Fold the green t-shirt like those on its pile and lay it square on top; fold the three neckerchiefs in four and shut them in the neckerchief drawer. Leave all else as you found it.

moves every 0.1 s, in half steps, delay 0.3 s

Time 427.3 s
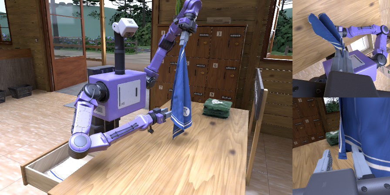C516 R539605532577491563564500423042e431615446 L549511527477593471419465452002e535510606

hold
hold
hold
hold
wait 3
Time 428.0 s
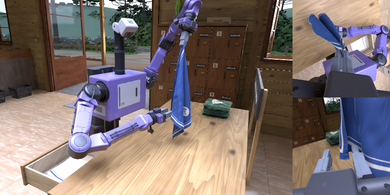C516 R539605532577491563564500423042e431615446 L549511527477593471419465452002e535510606

R500500504500488500494
R500498509500476500482
R502498510500468500500
R501500507499464502489
R502500505498466504500
R501500503497472503500
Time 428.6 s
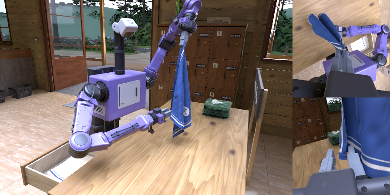C516 R539604533572491569569499428024e434609443 L549511527477593471419465452002e535510606

R499500502497482503500
R500500500497490501500
hold
R500500500500498500493
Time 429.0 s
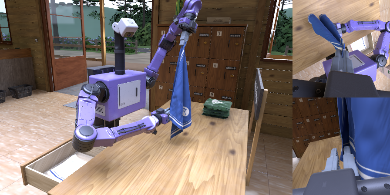C516 R540604534559493580581500441013e441600440 L549511527477593471419465452002e535510606

R500500500500500500493
R499500502500500500495
hold
hold
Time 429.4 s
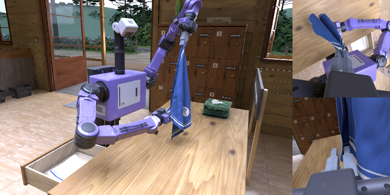C516 R540604534557493582582500443002e441598440 L549511527477593471419465452002e535510606

hold
hold
hold
hold
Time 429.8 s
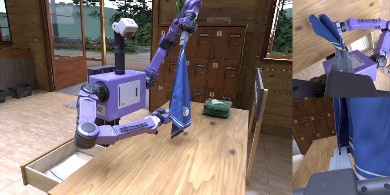C516 R540605534557493582582500443002e441599440 L549511527477593471419465452002e535510606

hold
hold
hold
hold
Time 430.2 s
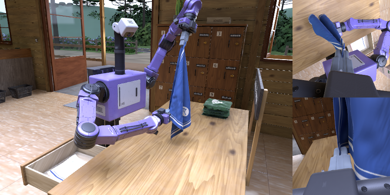C516 R540604534557493582582500443002e441599440 L549511527477593471419465452002e535510606

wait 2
R490492482496502505500 L505502504500490504500e510506507
R483486466490502507500 L511504509503482508500
R476480452486504511500 L516506514503474512500e517510516
R474478446484504510500 L517506515503472512500e514508517
R472478445483504512500 L517506515503472512500e518510519
R472478445483504512500 L517506515503472512500e520512518
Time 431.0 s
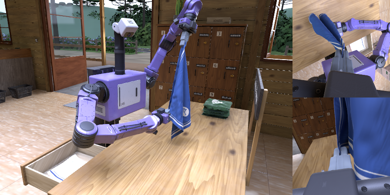C516 R539604532557496582582500443002e440596438 L550512528477592470422464449002e536510607

R472478445483504512500 L517506515505472513500e517510516
R473478444483504512500 L517506515505472513500e512508517
R473476444484504510500 L517506515505472513500e514510517
R475476444483504512500 L518506513503472512500e518512519
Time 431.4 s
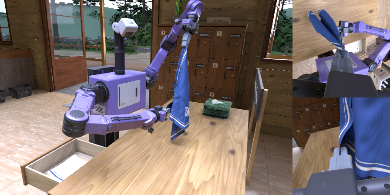C516 R533600522559508580580500440002e430578435 L553513530475591468435459436002e540512610

R478468442481504513500 L521510512504470515500e518514519
R482458439479502517500 L525514512502470519500e516514518
R485450436476500518500 L527518513503468521500e519518520
R488448435476500518500 L527518513503468521500e523520522
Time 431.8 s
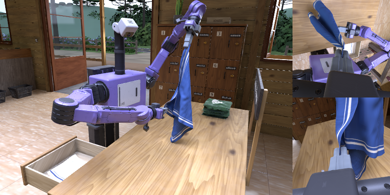C516 R529596513560519577579500438002e421566435 L556514532473590466449457426002e542514613

R489446433476500518500 L527518513504468520500e523520522
R490446431476500520500 L526518510504468520500e523522522
R488446431476500520500 L526518510504468520500e524524520
R487446432474500519500 L526518510503468521500e521522521
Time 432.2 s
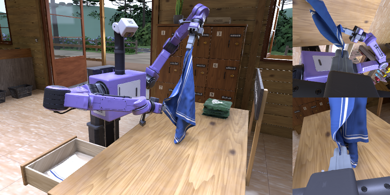C516 R526588503558534574578500438002e414555439 L560517534470588463468454417002e546517616

R487446432474500519500 L528518511503468521500
R489444433474500519500e499462517 L528520511503468521500
R494444436474500519500 L529522504502470521500
R501442441475500517500 L530526496502472521500
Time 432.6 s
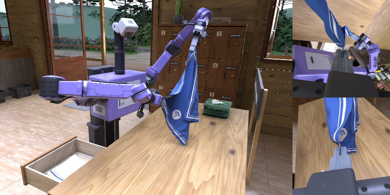C516 R524581493555547569578500438002e412549441 L564519535467585460486453413002e549520619

R508442444473500516500 L533532491502472521500
R511442448473500516500 L535534490501474522500
R511440448472500518500 L535534490499474522500
R511440448472502518500 L534534489499474522500
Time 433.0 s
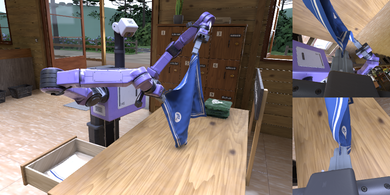C516 R523571482548564560578499438002e413540445 L569523536464582454509454411002e551523622

R509440447472502518500 L534534489499474522500
R509440447471502515500 L534534489499474522500
R509440447471500515500 L534534487501474522500
R512442446471500515500 L534532487502474521500
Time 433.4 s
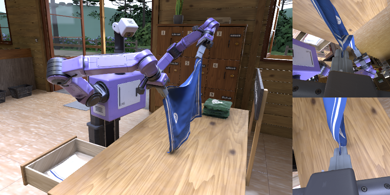C516 R524562474542575551578498438002e418534449 L574528534462578450525457413002e553525623

R518454451472502513500 L537528482499478517500
R527466455473504512500 L539524476497482512500
R534476460472504509500 L542522471496486509500
R538480460470504508500 L543522469495486506500
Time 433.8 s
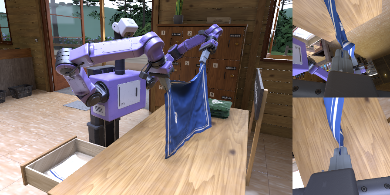C516 R526553465535586538579495438002e425526454 L579534532460573445542461418002e555527624

R540480461470504508500 L545522468495486506500e519514478
R540480461470504508500 L545522470495486506500
R539480463470502508500 L545520470495488506500
R538482465472502507500 L543518469496488505500
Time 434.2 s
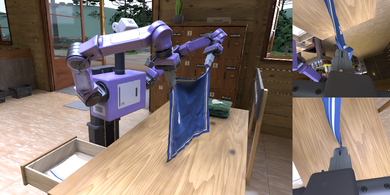C516 R531547457529593521578490438002e437520461 L587538527461569439553463424002e558529621

R531488470479502503500 L534514474497490503500
R523494478487502499500 L524510480496494500500
R516498483491502496500 L517504486496496498500
R512500488 L514502489
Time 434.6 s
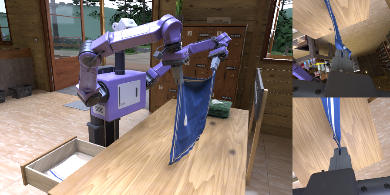C516 R537544451524597506578484439002e447519466 L594541522463566435559463428002e560531616

R508502493497500497500 L510500493499498497500
R506502496
L503500499
hold
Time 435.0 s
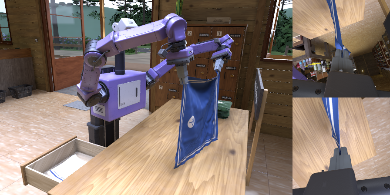C516 R540544449526597501577480439002e449519467 L597542520465565433560461430002e561531615

hold
hold
hold
hold
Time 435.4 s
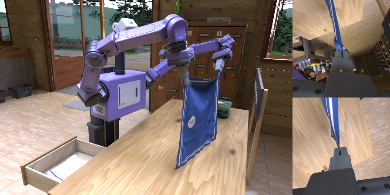C516 R541544448526596501577480440002e449519467 L597542520465566433560461431002e561531614

L500500500
hold
hold
hold
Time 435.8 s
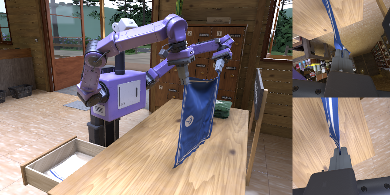C516 R541544448526596501577480439002e449519467 L597542520465566433560461431002e561531614

hold
hold
hold
hold
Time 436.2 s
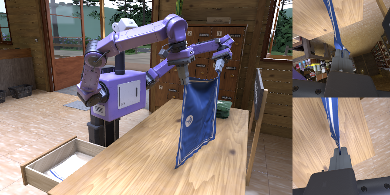C516 R541544448526596501577480439002e449519467 L597543520465566433560461431002e561531614

hold
hold
hold
hold
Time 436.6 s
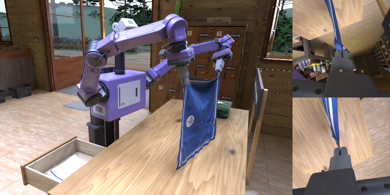C516 R541544448526596501577480439002e449519467 L597543520465566433560461431002e561531614

hold
hold
hold
hold
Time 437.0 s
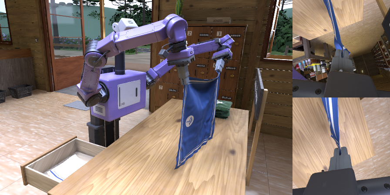C516 R541544448526596501577480439002e449519467 L597543520465566433560461431002e561531614

hold
hold
hold
hold
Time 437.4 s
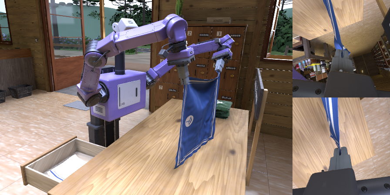C516 R541544448526596501577480439002e449519467 L597543520465566433560461431002e561531614

hold
hold
hold
hold
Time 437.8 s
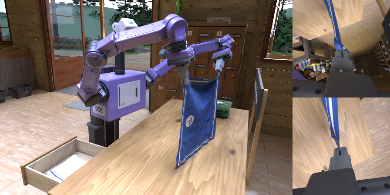C516 R541544448526596501577480439002e449519467 L597543520465566433560461431002e561531614

R504500495499500497500 L506500496
R509502489498500495500 L512502492499498497500
R514502484497500492500 L518502490498498495500
R515504483497500492500 L518504489498496495500
R514502484497500492500 L518502489498496495500
R514502484497500492500 L518502489498496495500
R516502485497498492500 L518502489498496495500
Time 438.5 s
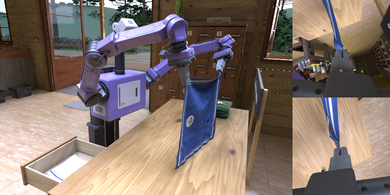C516 R542545447529596500576477440002e449520466 L599543519467566432560460431002e561531613

R516502483497498492500 L520504489498496495500
R516502483497500492500 L520504489
R516502485497500492500 L520504489498496495500
R511502490
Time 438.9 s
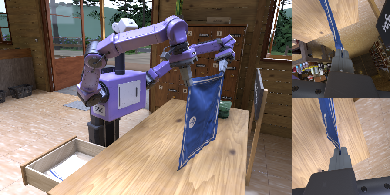C516 R545545444533594499576473440002e450520465 L602543517470566431561457433002e561531611

hold
hold
hold
hold
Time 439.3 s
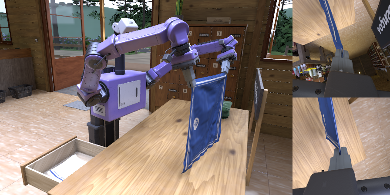C516 R547546442536593498575469441002e450521465 L605544515473566430561455434002e562531609

hold
hold
hold
hold
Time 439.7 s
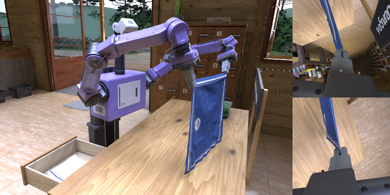C516 R547546442537593498575469441002e450521465 L605544515473566430561455434002e562531609

hold
hold
hold
hold
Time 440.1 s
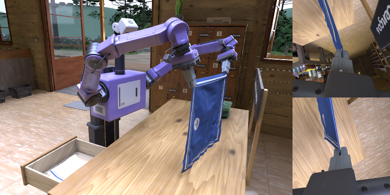C516 R547546442537593498575469441002e450521465 L605544515473566430561455434002e562531609

hold
hold
hold
hold
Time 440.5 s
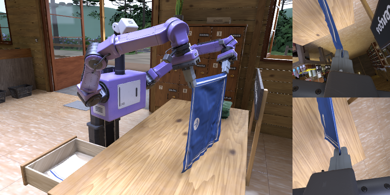C516 R547546442537593498575469441002e450521465 L605544515473566430561455434002e562531609

hold
hold
R498506499 L500506500
R497512501 L499512502
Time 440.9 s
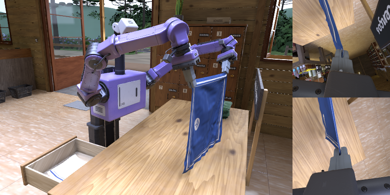C516 R547546442537593498575469441002e450521465 L605544515473566430561455434002e562531609

R497518501 L499518502
R497522503 L497522503
R497522501 L497522503
R497522503 L497522503
R497522503 L497522503
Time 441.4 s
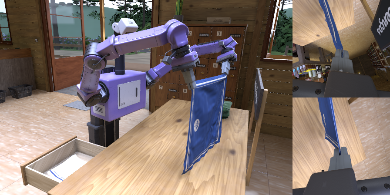C516 R547547442537593498575469441002e449521464 L605546515473566430561455434002e562532610

R494522504e486504487 L496522505
R484520510 L486520511502500501500
R471516520501500503500 L473516521
R461514526 L462514529503500503500e493506549
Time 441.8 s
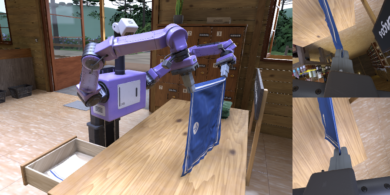C516 R546552442537593497575469441002e447521463 L604550516473566430561455434002e562532613

R456512533501500503500 L456512533
R453512536503500503500 L452512537503500503500
R449514538504500506500 L449514538504500506500
R447514539506500507500 L446512541506500507500
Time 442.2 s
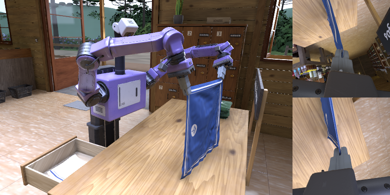C516 R542554445536593498575470441002e443521461 L601553519473566430561456434002e561533618

R443514542507500510500 L445514543507502508500
R443516542508500510500 L443516542508502510500
R443520542509500513500 L442520544509502513500e493526549
R445524543511500514500e468504494 L442524544511500514500e497536549
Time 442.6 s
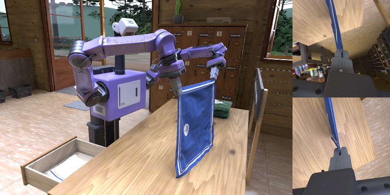C516 R533557452533594500576474440002e433519461 L591555526470567432563460433002e558534629

R446526541510500516500e472512485 L442526544511500514500e502546549
R448528542510500516500e473520477 L445530543511500514500e503550546
R447534539510500516500e476526471 L446534541511500514500e505554542
R448538538511500514500e477530469 L448538538511500514500e505556537
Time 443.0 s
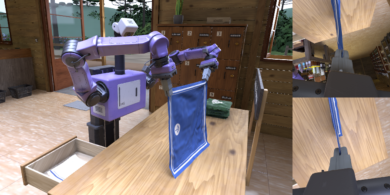C516 R526560459527596505577481439002e428519461 L583558532466568435565467431002e558537636

R450540537511500514500e476526476 L449542538511500514500e504558535
R450540537511498514500e478520481 L450542537511500514500e503560532
R450542537511500514500e479522479 L449542538511502514500e501562531
R449546538511500514500e480528476 L451546539511502514500e499562530
